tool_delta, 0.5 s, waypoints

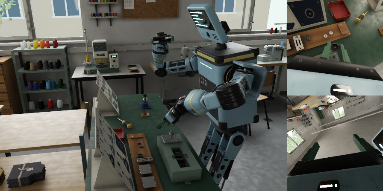R 108 185 1451, -4 -6 -100, 99 -13 -3, 110. L 78 622 1223, -65 71 28, 39 -1 92, 27. Base. Camera 1619, -1 34 94, 100 2 0

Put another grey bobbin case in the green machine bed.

R500499500500500500500 L421406436530500470490 B500500500
